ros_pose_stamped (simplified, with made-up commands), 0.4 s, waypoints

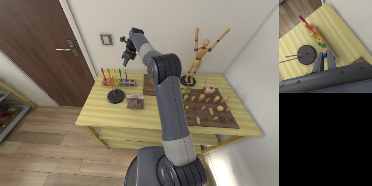R 660 307 221, 14 39 -91, 94 -34 0, 12. Base. Head 4 50. Camera 18 160 662, 64 4 -77, 7 -100 0
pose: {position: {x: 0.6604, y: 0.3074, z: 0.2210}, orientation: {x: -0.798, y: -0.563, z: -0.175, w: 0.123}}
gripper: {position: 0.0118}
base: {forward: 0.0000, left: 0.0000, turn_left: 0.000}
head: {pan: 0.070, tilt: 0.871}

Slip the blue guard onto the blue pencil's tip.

pose: {position: {x: 0.6583, y: 0.3113, z: 0.2049}, orientation: {x: -0.798, y: -0.562, z: -0.175, w: 0.124}}
gripper: {position: 0.0091}
base: {forward: 0.0000, left: 0.0001, turn_left: 0.000}
head: {pan: 0.070, tilt: 0.868}
